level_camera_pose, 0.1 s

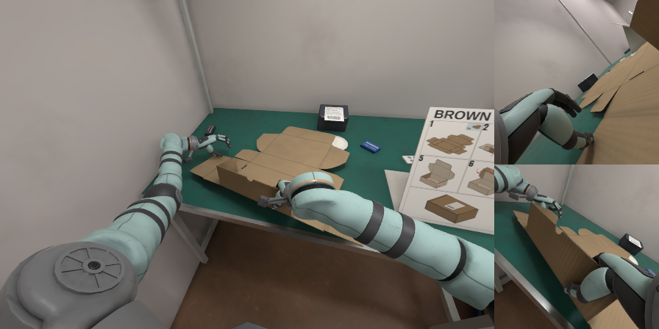R 30 448 298, -34 94 1, 15 5 99, 3, tips 17 32 104, 17 53 103, 3 43 105. L -149 496 611, 57 81 12, -71 56 -43, 40, tips 12 -13 104, 18 -65 105, 4 -66 105. Base. Head 34 35. Camera 1311, -7 69 72, 99 11 0
R508612325466594501515505599003t500500500i500500500m500500500 L463624403557581512429556457040t500500500i500500500m500500500 B500500500 E500500

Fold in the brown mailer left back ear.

R508612324465594501515504599000t498532481i500490496m501485491 L462625403557581512429556457041t500501500
